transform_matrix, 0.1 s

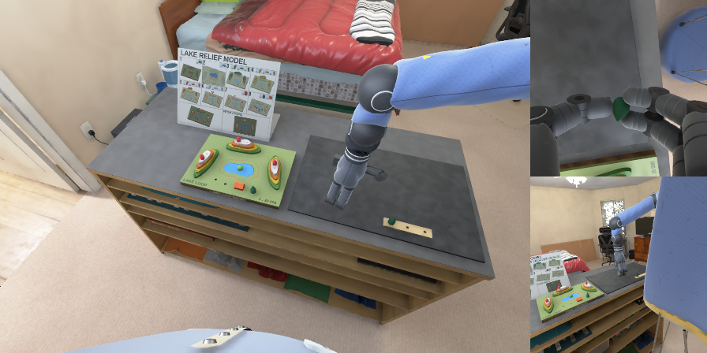R 592 -126 89, 0 -1 -100, -93 36 0, 9, tips 0 -18 159, 15 14 160, -15 14 160. Base. Camera 131 9 717, 61 13 -78, 20 -98 0
matrix: -0.361 -0.933 -0.004 0.592 -0.933 0.361 -0.007 -0.126 0.008 0.001 -1.000 0.089; gripper: 0.009; thumb: 0.000 -0.018 0.159; index: 0.015 0.014 0.160; middle: -0.015 0.014 0.160
base: 0.000 0.000 0.000

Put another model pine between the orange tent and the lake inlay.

matrix: -0.360 -0.933 -0.004 0.596 -0.933 0.360 -0.002 -0.072 0.003 0.003 -1.000 0.088; gripper: 0.006; thumb: 0.000 -0.016 0.158; index: 0.015 0.012 0.159; middle: -0.015 0.013 0.159
